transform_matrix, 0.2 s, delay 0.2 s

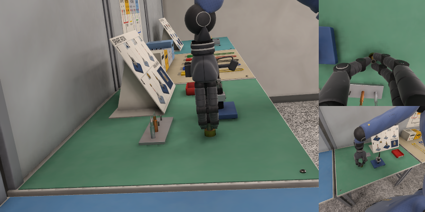R 534 167 41, -1 0 -100, -18 98 0, 1, tips 0 -14 176, 15 12 178, -15 9 178. Base. Camera 353 1046 337, 33 -91 -26, -95 -31 -11
matrix: -0.983 -0.183 -0.011 0.534 -0.183 0.983 0.003 0.167 0.010 0.005 -1.000 0.041; gripper: 0.001; thumb: 0.000 -0.014 0.176; index: 0.015 0.012 0.178; middle: -0.015 0.009 0.178
base: 0.000 0.000 0.000

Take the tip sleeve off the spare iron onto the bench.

matrix: -0.983 -0.183 -0.011 0.534 -0.183 0.983 0.003 0.167 0.010 0.005 -1.000 0.042; gripper: 0.017; thumb: 0.000 -0.021 0.177; index: 0.015 0.020 0.178; middle: -0.015 0.020 0.179
